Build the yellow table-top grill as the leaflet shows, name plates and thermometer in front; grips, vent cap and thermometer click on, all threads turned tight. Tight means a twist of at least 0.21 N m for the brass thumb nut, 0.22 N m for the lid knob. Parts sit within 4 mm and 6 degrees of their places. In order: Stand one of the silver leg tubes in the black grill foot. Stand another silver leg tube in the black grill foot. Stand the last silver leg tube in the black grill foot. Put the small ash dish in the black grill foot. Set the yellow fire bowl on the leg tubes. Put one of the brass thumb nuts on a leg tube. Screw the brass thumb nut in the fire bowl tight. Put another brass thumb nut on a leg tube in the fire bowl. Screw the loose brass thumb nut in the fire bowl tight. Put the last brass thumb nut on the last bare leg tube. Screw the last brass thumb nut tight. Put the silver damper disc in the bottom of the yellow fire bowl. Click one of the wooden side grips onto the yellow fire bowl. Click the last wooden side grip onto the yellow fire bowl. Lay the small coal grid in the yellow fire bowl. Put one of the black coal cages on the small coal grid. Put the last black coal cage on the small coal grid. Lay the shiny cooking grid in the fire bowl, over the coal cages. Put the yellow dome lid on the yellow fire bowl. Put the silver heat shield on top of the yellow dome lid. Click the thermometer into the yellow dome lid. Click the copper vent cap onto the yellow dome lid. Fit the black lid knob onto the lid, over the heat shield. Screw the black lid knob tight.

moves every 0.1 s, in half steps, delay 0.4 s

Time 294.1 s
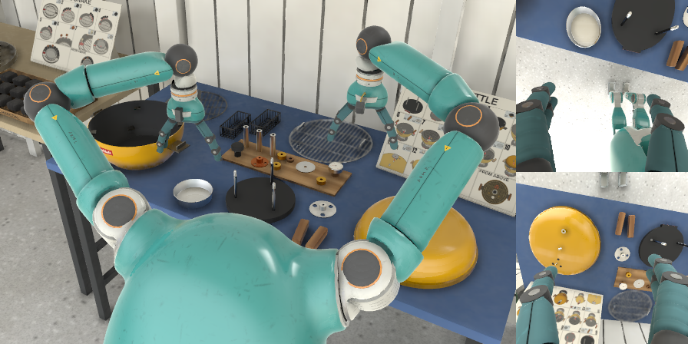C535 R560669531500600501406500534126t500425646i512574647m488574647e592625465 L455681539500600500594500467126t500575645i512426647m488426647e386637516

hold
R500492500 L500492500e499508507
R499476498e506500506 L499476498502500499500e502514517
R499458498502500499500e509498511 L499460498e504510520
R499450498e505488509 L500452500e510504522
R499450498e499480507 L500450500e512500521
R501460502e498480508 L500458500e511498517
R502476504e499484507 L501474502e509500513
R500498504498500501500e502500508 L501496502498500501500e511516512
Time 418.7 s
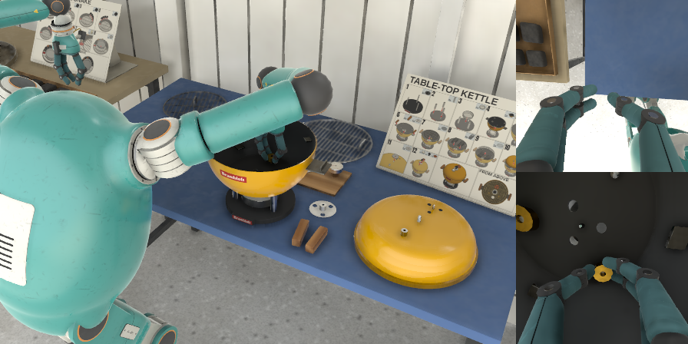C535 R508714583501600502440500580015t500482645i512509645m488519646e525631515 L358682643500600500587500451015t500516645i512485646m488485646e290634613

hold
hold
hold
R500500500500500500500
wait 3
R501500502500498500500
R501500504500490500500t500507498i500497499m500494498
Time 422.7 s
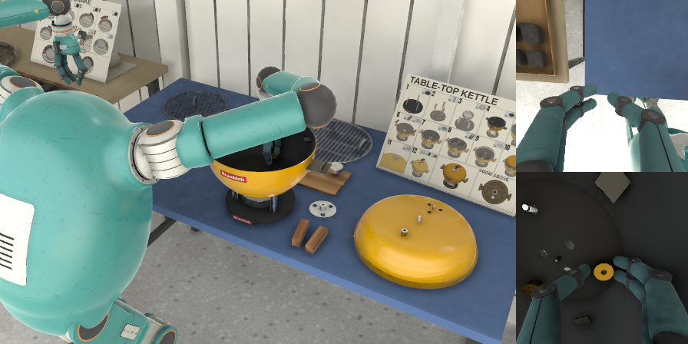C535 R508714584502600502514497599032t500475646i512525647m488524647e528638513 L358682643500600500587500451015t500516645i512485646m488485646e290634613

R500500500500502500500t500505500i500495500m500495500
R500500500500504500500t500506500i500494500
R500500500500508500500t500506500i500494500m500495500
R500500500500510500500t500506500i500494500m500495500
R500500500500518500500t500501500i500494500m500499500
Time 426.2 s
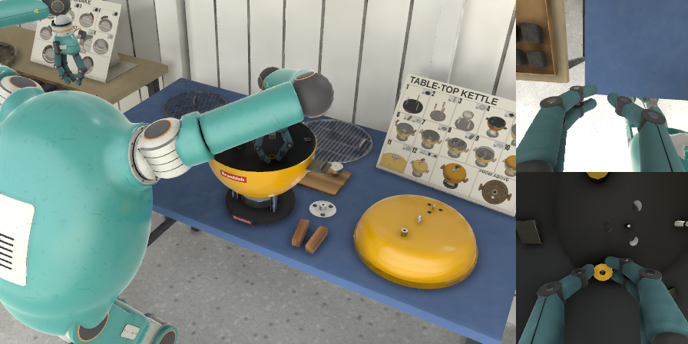C535 R509715583502600502400502499017t500481646i512513646m488519647e526632514 L358682643500600500587500451015t500516645i512485646m488485646e290634613

R500500506503522500500
hold
hold
R500500500500500500500
hold
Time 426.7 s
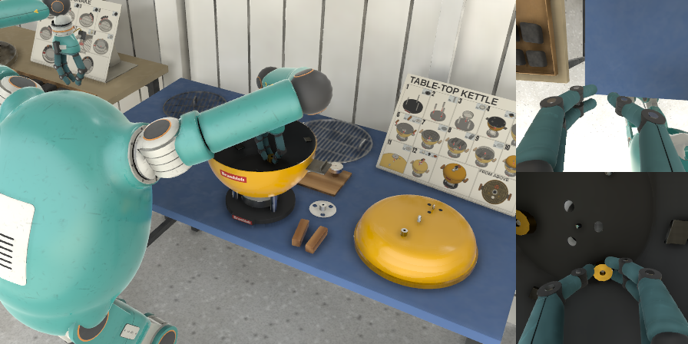C535 R508715583502600502442500581017t500481646i512512646m488519647e525631515 L358682643500600500587500451015t500516645i512485646m488485646e290634613

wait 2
R501500504500492500500t500514495i500494498m500487495
R501500504500476500500t500506498i500497499m500494498
R501500504500438500500t500499500i500501500m500501500
R501500504500402500500t500498500i500502500m500502500
R501500504499386498500t500498500i500503500m500504500e501504502
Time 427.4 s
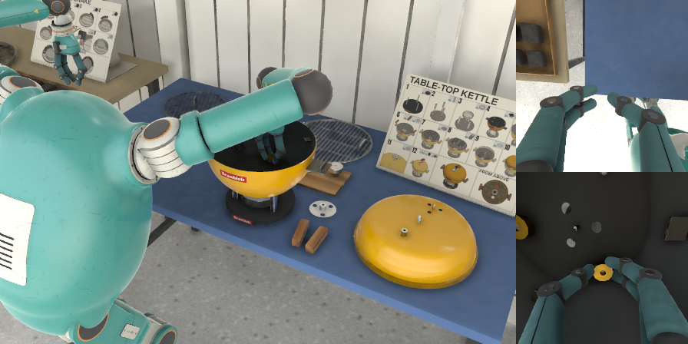C535 R508715583502600502444499583017t500482646i512513646m488520647e525631515 L358682643500600500587500451015t500516645i512485646m488485646e290634613

R501500504500382497500t500498499i500504499m500505500
R498500504500380497500t500496499i500509500m500504500
R498500501499382498500i500510500m500502500e502504499
R500500500499382498500i500506500
R500500500499382498500t500501500i500502500m500499499
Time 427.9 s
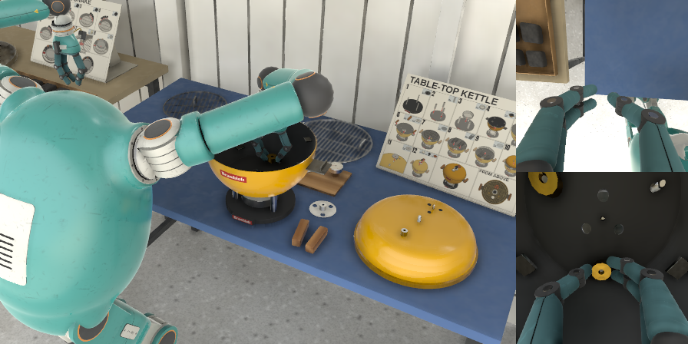C535 R508715584502600502405501532024t500477646i512515647m488521647e526632515 L358682643500600500587500451015t500516645i512485646m488485646e290634613

R500500500499382498500t500501500e500502503
R498500501499382498500i500499500
R498500501499382498500
R500502500499382498500
R500500500499382498500e500500500
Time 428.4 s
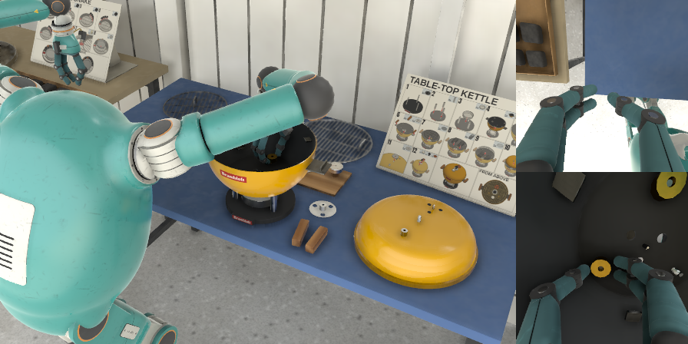C535 R508714584502600503430503428034t500474645i512525646m488524647e526634514 L358682643500600500587500451015t500516645i512485646m488485646e290634613

R497500500499384498500
R497500500499384498500
R499500498499382498500
R500500497500382497500e500500497
R499500498500382497500
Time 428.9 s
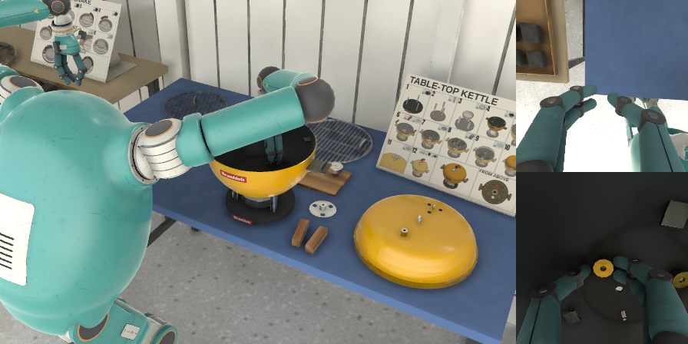C535 R508715584501600502533502406032t500475645i512524646m488524646e527635514 L358682643500600500587500451015t500516645i512485646m488485646e290634613

R500500500499382498500
R502502499497382500500
R502500499499382498500e500500497
R500500500499384498500
R500498500499384498500
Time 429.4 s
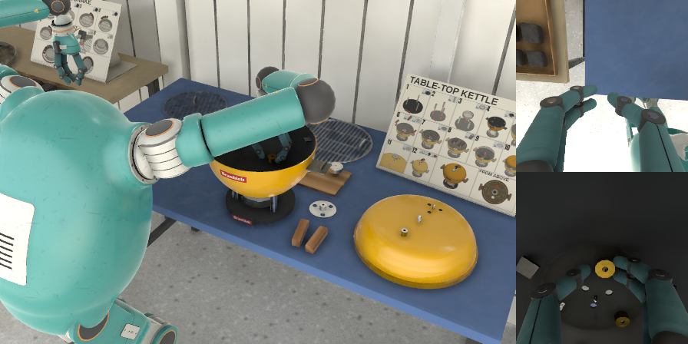C535 R508714584502600503599498488032t500475645i512524646m488524646e527636514 L358682643500600500587500451015t500516645i512485646m488485646e290633613

R502500499499382498500
R502500499499382498500e500500497
R502500499499390498500
R500500500500432500500
R500500500500476500500
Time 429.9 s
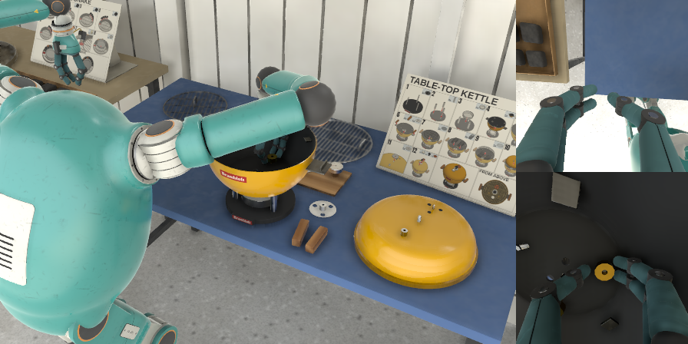C535 R508715584502600502564497577032t500475645i512524646m488524646e528637514 L358682643500600500587500451015t500516645i512485646m488485646e290634613

hold
hold
R500500500500502500500t500504500i500496500m500497500
R500500500500504500500t500505500m500496500
R500500500500506500500t500505500i500496500m500496500
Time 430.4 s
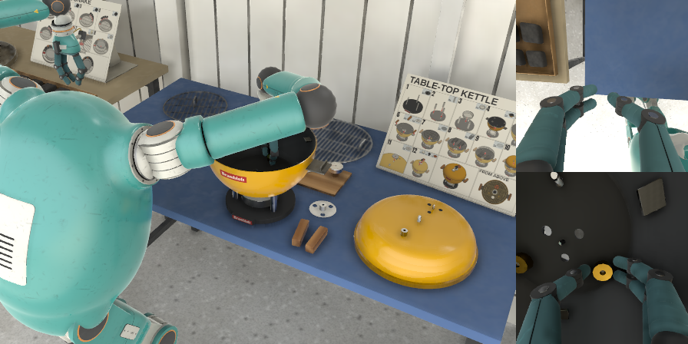C535 R508715584501600502483498599032t500475645i512524646m488524646e528638513 L358682643500600500587499451015t500516645i512485646m488485646e290634613

R500500500500510500500t500505500i500496500m500496500
R500500500500520500500t500505500i500496500m500501500
R500500500500534500500t500499500i500496500m500501500
R498500501501562502500t500499499i500496500
R498500501501590502500t500502499i500501500m500499500e498494501
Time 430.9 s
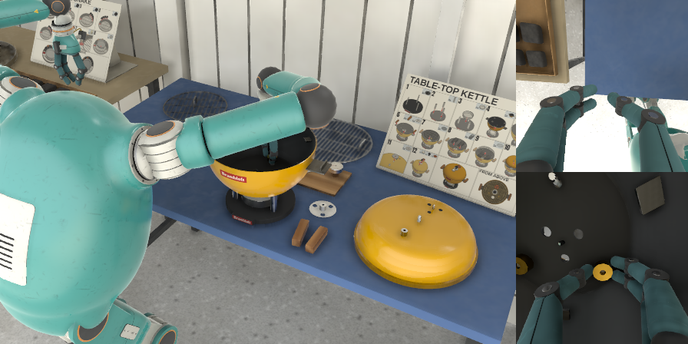C535 R508715584502600502487498599024t500479646i512520646m488521646e528638513 L358682643500600500587500451015t500516645i512485646m488485646e290634613

R500500500501604502500t500508498i500498499m500496499
R501502502501608502500t500510497i500496498m500493498
R500502500501608502500t500511496i500493497m500491497e498494501
R500502500501608502500i500492497m500490497
R500502497500608503500t500511496i500491497m500489497
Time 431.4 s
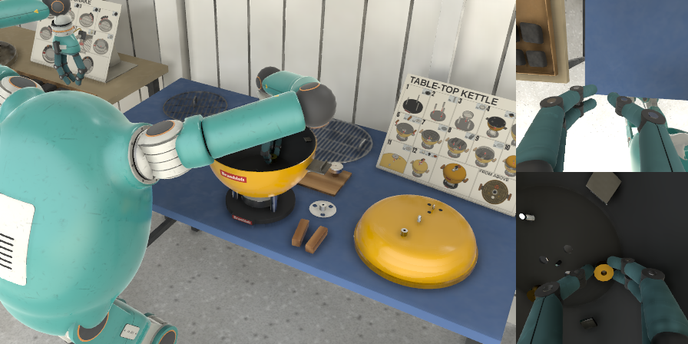C535 R508714584502600502542497591022t500481645i512517646m488522647e528638513 L358682643500600500587500451015t500516645i512485646m488485646e290634613

R500500497500608503500t500512495i500490496m500488496e498496501
R499500496500608503500t500513495m500487496
R498500494501606502500
R498500494500606503500e497492503
R495502494500608503500
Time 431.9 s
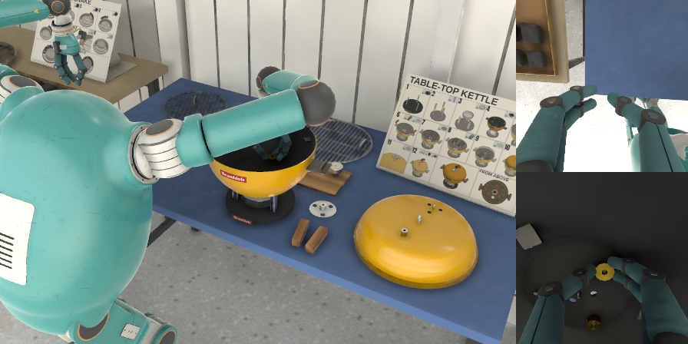C535 R508715585502600503597498522018t500484645i512516646m488522646e527637514 L358682643500600500587500451015t500516645i512485646m488485646e290633613

R495502494500608503500
R492500494500608503500
R492500494500606503500e497492503
R490502495500606503500e497490503
R489500496500606503500e498494501
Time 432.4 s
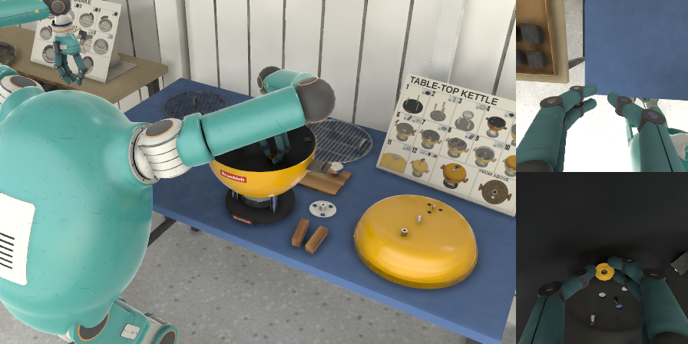C535 R509715585502600503563501422018t500484645i512516646m488521646e527635514 L358682643500600500587500451015t500516645i512485646m488485646e290634613

R489500496501608504500e498496501
R489500499503608503500e499494498
R489500499501606502500e497494505
R488500502500606503500t500515494i500492498m500490497e498494504
R490500503503606503500e498496504
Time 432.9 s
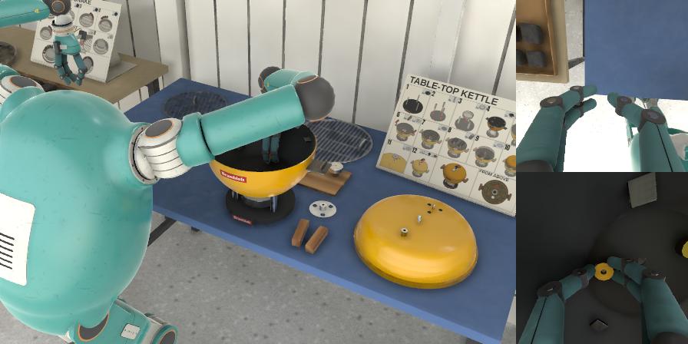C535 R510715584502600502467503406018t500483645i512515645m488520646e527634514 L358682643500600500587500451015t500516645i512485646m488485646e290634613

R490500503503606503500e497494505
R491500505503606503500
R491500505503606503500
R494500505503608503500
R494500505501606502500e497492505
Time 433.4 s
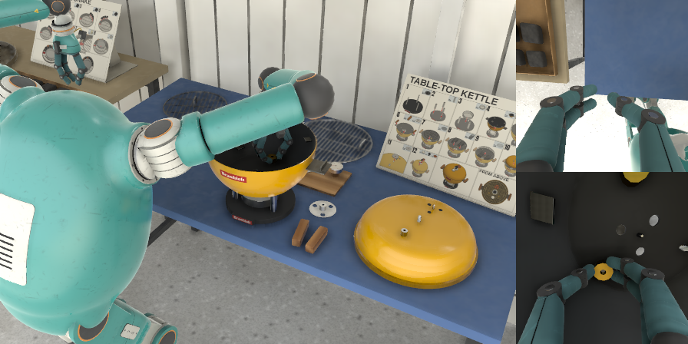C535 R509715583502600502402503478018t500482645i512514645m488520646e526633514 L358682643500600500587500451015t500516645i512485646m488485646e290633613

R495500507501598502500e495490510
R497500505503562500500
R498500504503522500500
hold
hold
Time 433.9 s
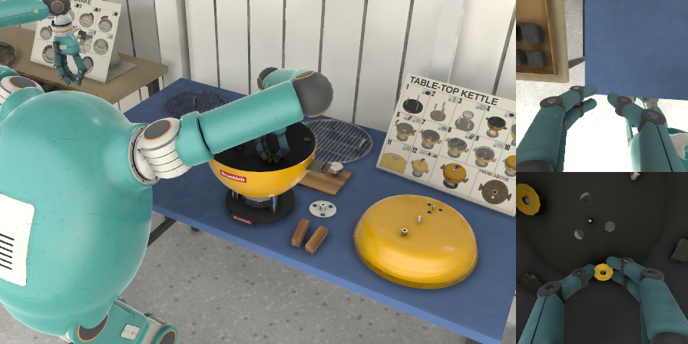C535 R508715583502600501429500570018t500482645i512514646m488520646e526632515 L358682643500600500587500451015t500516645i512485646m488485646e290634613

R500500500500500500500
hold
hold
hold
R500500500500500500500
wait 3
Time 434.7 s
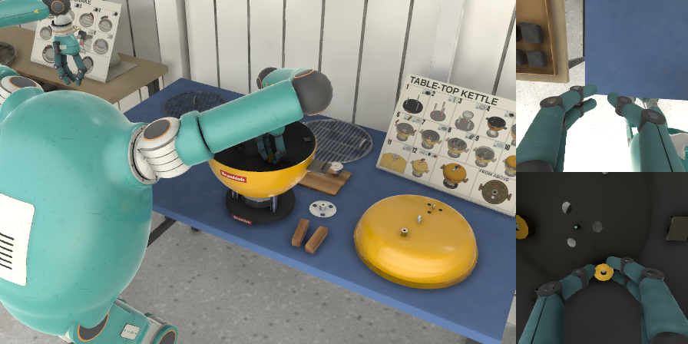C535 R508715583502600502444500583017t500483645i512515646m488520646e525631514 L358682643500600500587500451015t500516645i512485646m488485646e290634613

R500500503500492500500t500511496i500495498m500492498
R500500506500476500500t500503499i500498500m500498500
R500500506500440500500t500499500i500501500m500501500
R500502506500402500500t500498500i500502500m500503500
R500502506500384500500t500498500i500504500m500504500e501506502
R500500506500382497500t500497499i500506500m500505500
R498500504500382497500t500497499i500506500m500502500
R498500501499380498500t500498499i500505500m500499500e502502499
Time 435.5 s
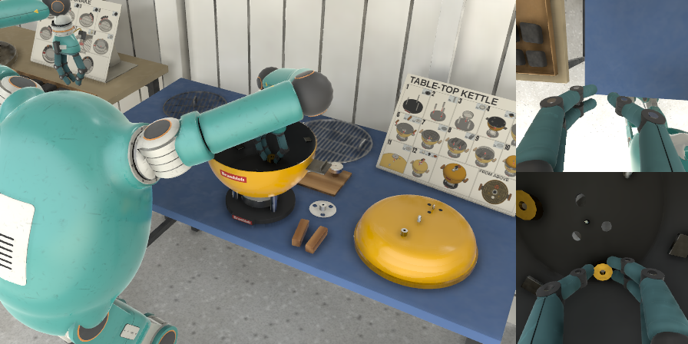C535 R508715583502600502420500561021t500480646i512515646m488521646e526631515 L358682643500600500587500451015t500516645i512485646m488485646e290634613

R500500500499382498500t500498500m500499500
R500500503499382498500t500499500
R500502500499382498500e501506502
R498500501499382498500t500501500
R498498501499382498500
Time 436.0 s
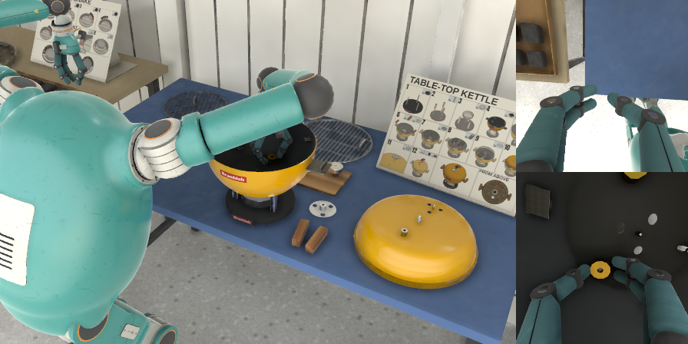C535 R508715584502600502410502456031t500475645i512523646m488524647e526633515 L358682643500600500587500451015t500516645i512485646m488485646e290634613

R497500500499382498500e502504499
R499500498499384498500
R500500500499384498500
R500500500499382498500e500500500
R499500498499382498500
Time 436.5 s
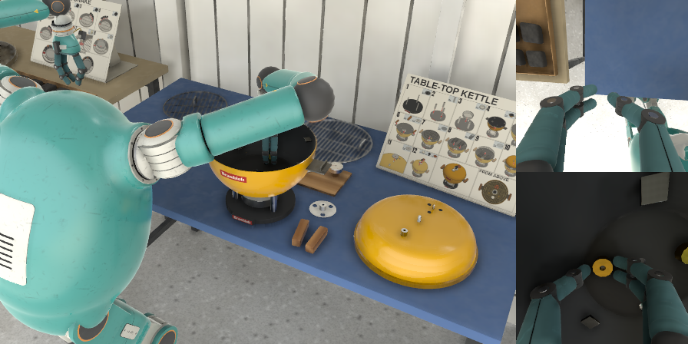C535 R508715584501600502501502400032t500475645i512524646m488524647e527635515 L358682643500600500587500451015t500516645i512485646m488485646e290634613

R499500498499382498500
R499502498499382498500
R500500500500382500500e500500497
R502500499499384498500
R502500499499384498500
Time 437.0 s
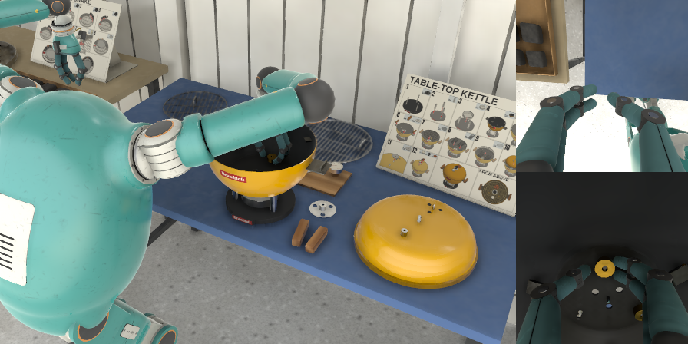C535 R508715584502600502590499456032t500475645i512524646m488524647e527636515 L358682643500600500587500451015t500516645i512485646m488485646e290634613

R502500499499382498500
R502500499499382498500e500498497
R500500500499382498500
R500500500499382498500
R502502499499390498500
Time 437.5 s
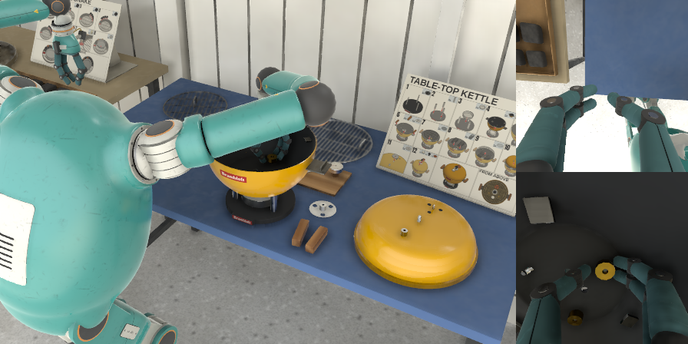C535 R508715584502600502579497561032t500475645i512524646m488524647e527637514 L358682643500600500587500451015t500516645i512485646m488485646e290634613

R500500500500432500500
R500500500500476500500
R500500500
hold
Rt500503500i500497500m500496500
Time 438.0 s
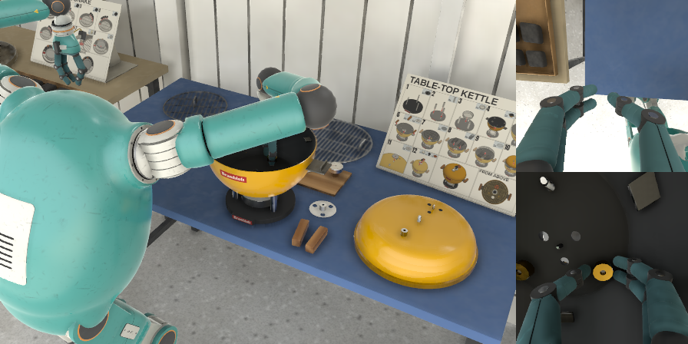C535 R508715584502600502487498599032t500475645i512524646m488524647e528639513 L358682643500600500587500451015t500516645i512485646m488485646e290633613

R500500500500502500500t500504500i500496500m500495500
R500500500500504500500t500504500i500496500m500495500
R500500500500508500500t500504500i500496500m500495500
R500500500500510500500t500499500i500496500m500500499
R500500500500518500500i500496500m500500499e497492503
R500500500500534500500i500496501
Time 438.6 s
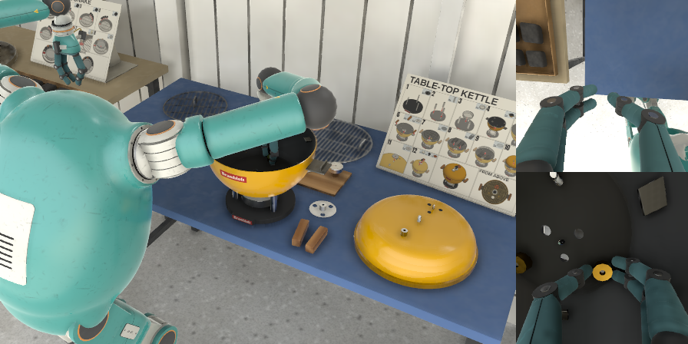C535 R508715584502600502484498599026t500478645i512521646m488521647e528639513 L358682643500600500587500451015t500516645i512485646m488485646e290633613

R500498500501564502500i500496500
R500498500501590502500i500498500m500501500
R500502500501604502500t500505498i500497498m500497499
R500502500501608502500t500511497i500492497m500492498e498494501
R499500498501608502500t500514495i500490496m500488497
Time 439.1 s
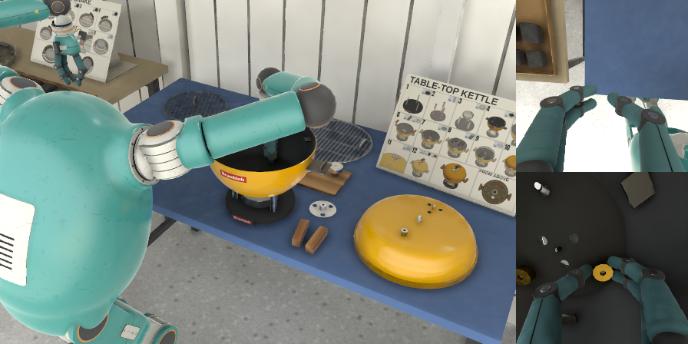C535 R508715584502600502507498600024t500478645i512516647m488521646e528638514 L358682643500600500587499451015t500516645i512485646m488485646e291634613

R499500498501608502500i500490496
R500500497500606503500t500511496i500489496m500487496e498496501
R499500496500606503500
R499500496500608503500
R496500495500608503500e499492498
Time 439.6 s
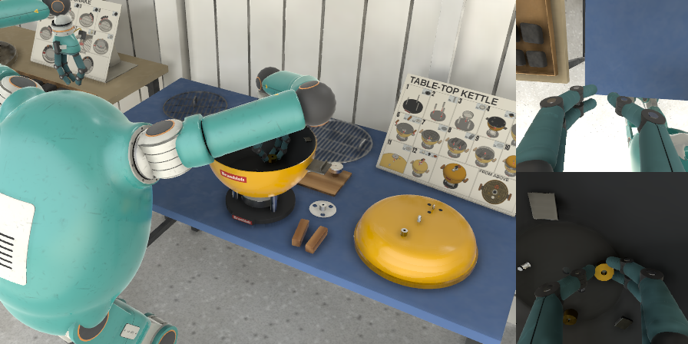C535 R508715584502600503587497550018t500482644i512514646m488521646e527637514 L358682643500600500587500451015t500516645i512485646m488485646e290634613

R495500494500608503500
R495500494500606503500
R493500495500606503500
R490500495500608503500e497492503
R490500495500608503500e497488500
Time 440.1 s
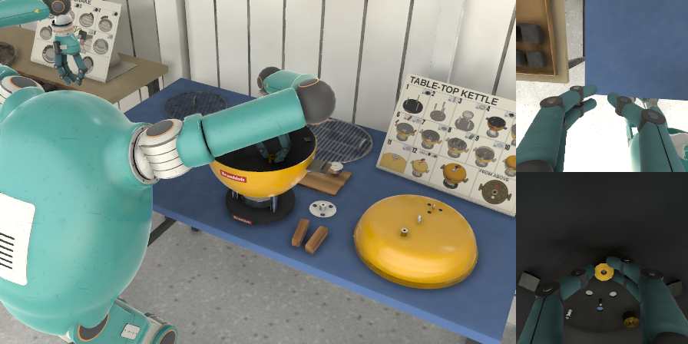C535 R509715585502600503588500453018t500482644i512514646m488520646e527636514 L358682643500600500587500451015t500516645i512485646m488485646e290634613

R489500496500606503500e497490503
R490500498501606502500
R489500499503606503500
R490500501503606503500t500513495i500491496m500490497
R490500501501606504500
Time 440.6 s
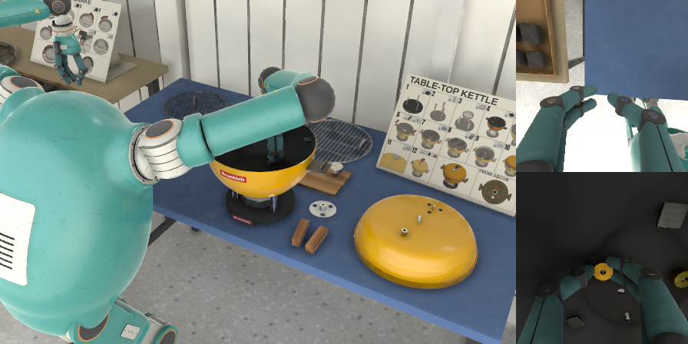C535 R510715585502600502517502401018t500481645i512513646m488519646e527635514 L358682643500600500587500451015t500516645i512485646m488485646e291634613

R490500503503606503500e497492505
R491500505501608502500e495486507
R493500504501608502500
R494500505503606503500
R494500505503606503500
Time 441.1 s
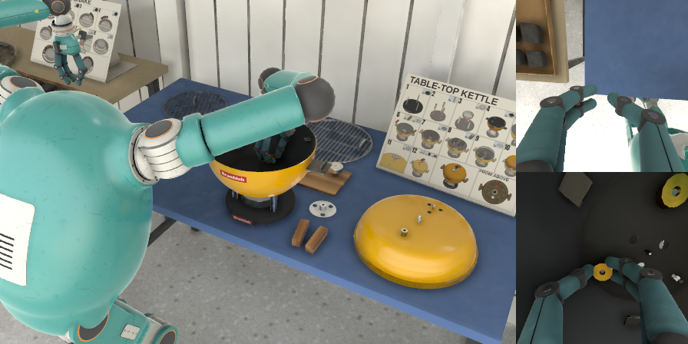C535 R509715584502600502419503441018t500481645i512512645m488518646e527634514 L358682643500600500587500451015t500516645i512485646m488485646e290634613

R495500504503606503500
R495500504503606500500e495488504
R497500505503600500500
R498500504501562502500
R500500503501522502500
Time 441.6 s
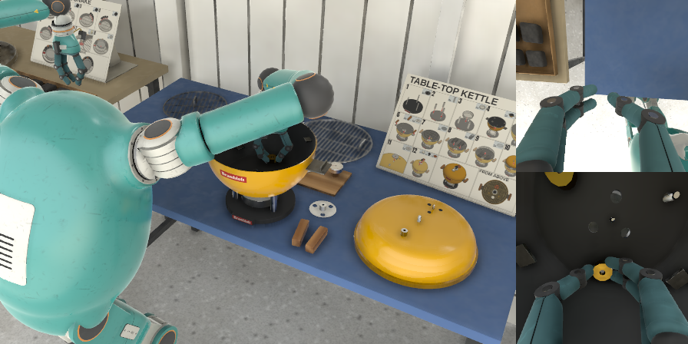C535 R509715583502600502407501538018t500480645i512512645m488518646e526633514 L358682643500600500587500451015t500516645i512485646m488485646e290634613

hold
Ri500493498m500491497
R500500503500498500500t500510496i500494498m500493498
R500500503500490500500t500504499i500498499m500498499
R500500503500476500500t500499500i500501500m500501500
